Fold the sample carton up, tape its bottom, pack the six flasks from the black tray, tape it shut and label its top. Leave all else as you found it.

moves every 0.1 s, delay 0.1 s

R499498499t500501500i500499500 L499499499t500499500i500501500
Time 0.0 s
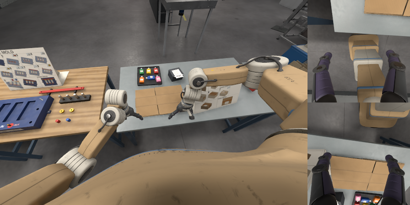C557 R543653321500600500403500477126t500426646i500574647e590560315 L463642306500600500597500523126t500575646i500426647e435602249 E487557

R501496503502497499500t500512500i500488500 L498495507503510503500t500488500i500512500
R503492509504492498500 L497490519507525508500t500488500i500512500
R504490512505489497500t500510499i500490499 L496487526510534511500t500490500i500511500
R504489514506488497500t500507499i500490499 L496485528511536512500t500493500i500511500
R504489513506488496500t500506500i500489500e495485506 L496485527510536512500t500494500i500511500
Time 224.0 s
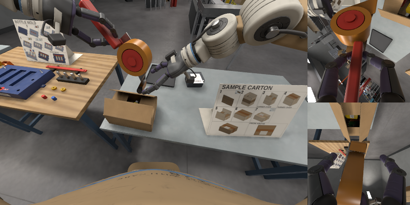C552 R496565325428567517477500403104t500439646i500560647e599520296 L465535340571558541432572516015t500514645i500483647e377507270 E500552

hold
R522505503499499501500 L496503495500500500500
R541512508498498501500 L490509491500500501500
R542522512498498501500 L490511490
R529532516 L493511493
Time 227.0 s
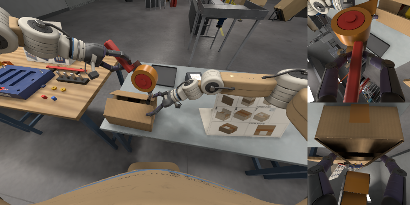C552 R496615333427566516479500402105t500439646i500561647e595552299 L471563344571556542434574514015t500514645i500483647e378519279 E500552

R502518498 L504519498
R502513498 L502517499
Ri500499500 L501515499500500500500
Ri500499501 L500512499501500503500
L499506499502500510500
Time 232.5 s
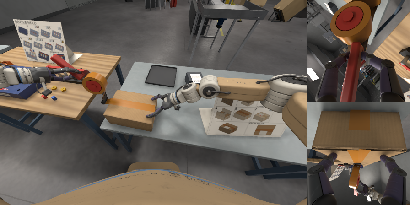C552 R496620334426566515479500402103t500440646i500560647e595555299 L402581355560545566431570515014t500511642i500480648e360536251 E500552

L497512500
L502517499500500499500
L502516499500499497500
Rt500496500 L502509499499499491500i500547469
Ri500501500 L502502498497500485500
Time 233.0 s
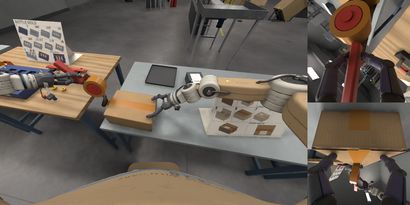C552 R496620334426566515480500402104t500440646i500560647e595555299 L400589355561544566432572515014t500511642i500480648e360538253 E500552

L503499498496500482500
L503498499496500481500t500477488
L503498499496500481500
L503499498496500481500
L504499498496500480500
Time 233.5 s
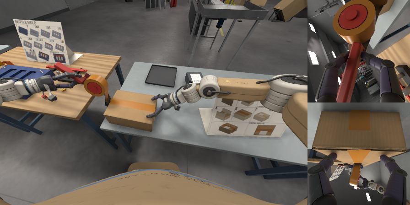C552 R496620334426566516479500402104t500440646i500560646e595555299 L401589355573525564461592508015t500511642i500479649e362545256 E500552

L504499498497500481500
L505502498497500483500t500479490
L505505498497500486500
L506510498498500490500
Rt500496499 L506514498e509518511
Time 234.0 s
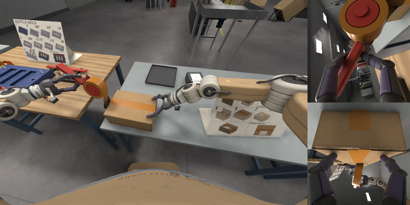C552 R496620334426566516479500402104t500440646i500560646e596555299 L401591355577512563481598504016t500511642i500478649e364552259 E500552

Ri500501501 L507516499t500479490i500549466
L508515499
L507508499
L507501499
L507497499
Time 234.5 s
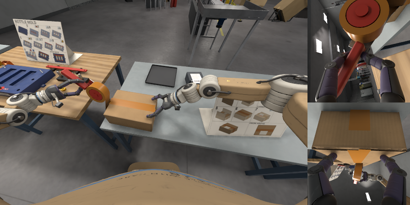C552 R496620333426566515480500402104t500439646i500560647e596555299 L401599354577512563481598504016t500511642i500478649e367558262 E500552

Lt500480491
L507496499499500497500
L506492500501500505500
L504488501503500514500t500480492i500549465
L501486500505499519500
L499487499505499520500
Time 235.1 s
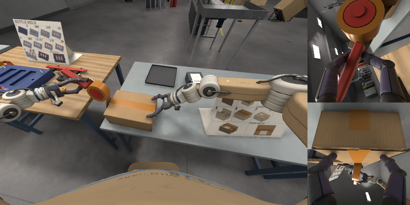C552 R496620333426565515480500402104t500439646i500560647e595555299 L401596355573524564461592509016t500514644i500482648e363548260 E500552

L498486498505498520500t500475488
L499485498505497520500t500472485i500543469
L500483498507495517500
L501483498508493511500
L502488498504495498500
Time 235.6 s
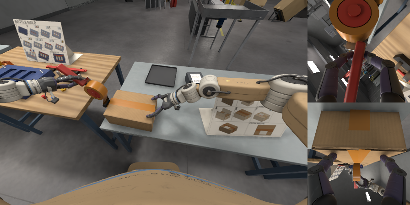C552 R496620334426566515480500402104t500439646i500560647e595555299 L400591355558538571434574515016t500517646i500484646e360539253 E500552

L502494498499498487500
L502498499497499481500
Ri500502500 L502498499496500481500
L503498499496501481500i500542471
Rt500497500 L503498498496500481500
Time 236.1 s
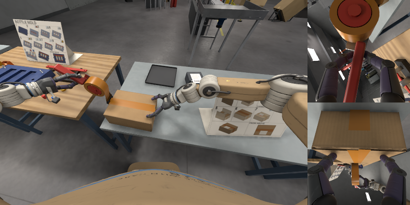C552 R496620334426566515480500402104t500439646i500560647e595555299 L401589355564524573456589510016t500517646i500484646e360542253 E500552

L504499498496500481500
L504498498496500481500
L505501498497500483500t500473486i500545468
L505505498498500487500t500475488
L505511498498501491500t500477490i500548465
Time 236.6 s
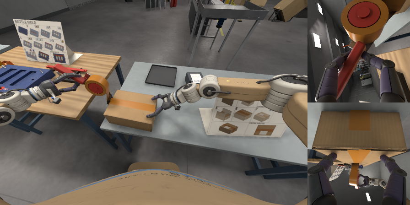C552 R496620334426566515479500402104t500439646i500560647e596555299 L401591355568511572480598504017t500513643i500479649e362549257 E500552

R502508498 L506514499
L507515499
L507514498
Ri500501500 L507508498
hold
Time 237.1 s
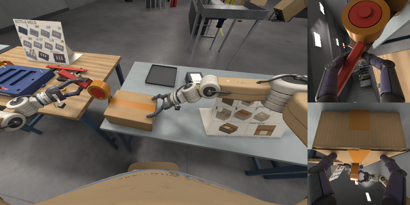C552 R496620334426566515479500402104t500439646i500560647e596555299 L401599354569511571481598504017t500513643i500479649e365554260 E500552

hold
L505493500502500504500t500478490i500549464
L504489500504500514500
L502487500504499518500
L499487499504499519500
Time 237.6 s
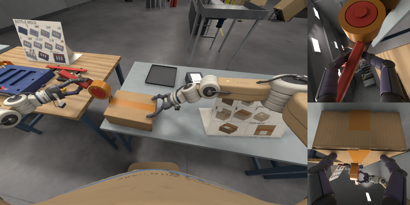C552 R496620334426566516479500402104t500439646i500560646e595555299 L402596355566521573462592509016t500515645i500482647e362547257 E500552

L497486499504500520500t500475488
L495482500504501520500t500472486i500543468
L489473501500503511500
Ri500501501 L483463503496505500500i500541470
L480457504494507494500
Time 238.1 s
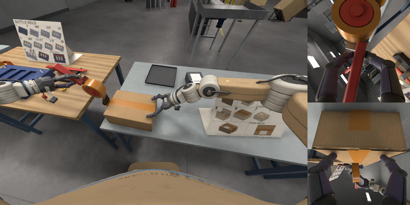C552 R496620334426566516479500402104t500439646i500560646e595555299 L396586356562535571441579513016t500518646i500485645e360539251 E500552

L482456502493508491500
L495461493491509487500
L510467484490510483500
L524482477492509483500
L534497474494507486500
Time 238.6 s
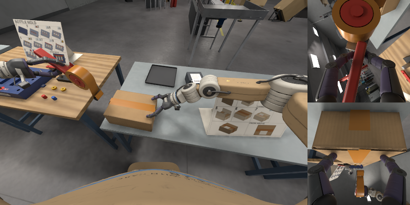C552 R496620334426566515479500402104t500439646i500560647e595555299 L395569352577529556459591509016t500518646i500485645e361536254 E500552

L538506475495504489500
Ri500501500 L536508478496503491500
Rt500497499 L522505486498502494500
L508501494
hold
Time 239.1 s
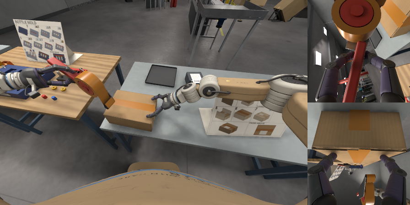C552 R496620334426566515480500402104t500439646i500560647e595555299 L411572342584520550474596505016t500518646i500485645e359540248 E500552

L501498499
Lt500470485i500541471
Rt500498500
hold
L502498498
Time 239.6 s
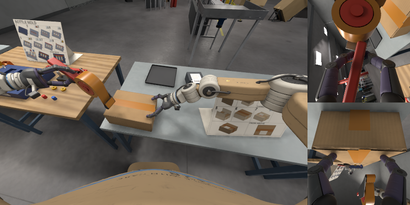C552 R496620334426566515480500402104t500439646i500560646e595555299 L411572342584520550474596505016t500518646i500485645e359540248 E500552

hold
hold
hold
R502497498e498493502 L518480516498502504500
R502485498 L536463532497505510500
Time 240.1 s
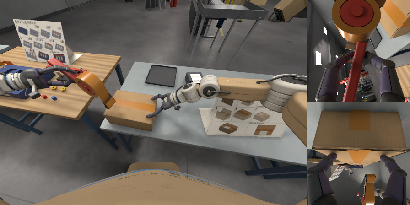C552 R496620334426566515479500402104t500439646i500560647e595555299 L411572342584521549473596504016t500518646i500485645e359540248 E500552

R500475499 L550457535497506515500
R497474497500501501500t500501500i500499500 L555463527498505517500e525461545
R481478492500503505500t500502501 L561471520501504519500
R465485489500504509500 L566481514503503521500
R457492491500505511500t500501500 L568493507505502521500t500470484i500541472
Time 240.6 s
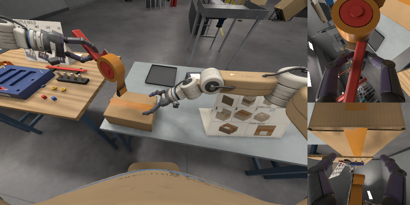C552 R490610331425563517476498403105t500439646i500560647e595550299 L440556358578548541445583507016t500518646i500485645e369523269 E500552

R456495495500505511500 L569499502508502520500e542468530
R455495501502504510500 L572504495511501521500
R456494507503504508500e464513503 L572506491514501521500
R455493510505503506500e459507503 L572505487517501522500
R458491510506501503500 L567505484517501520500
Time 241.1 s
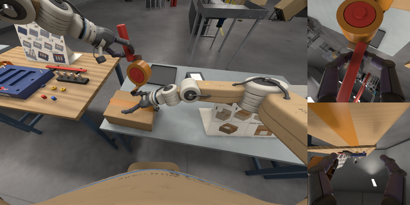C552 R465607332417550524470495405103t500440646i500560647e579559301 L475557358555566551417551522017t500516645i500482647e392505284 E500552

R474495506 L544501488512500511500t500472486i500544468
R492497501502501500500 L514500494504500503500i500543470
R499499499
L500498499500500499500
L501498499
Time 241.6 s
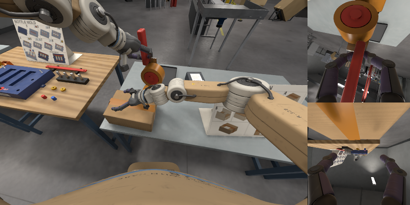C552 R456605334416547527469500405104t500440646i500560647e568560301 L490559355545566560411535529016t500517645i500484646e411498288 E500552

hold
L500498498500500500500
hold
B498498501
L501498498 B492490504
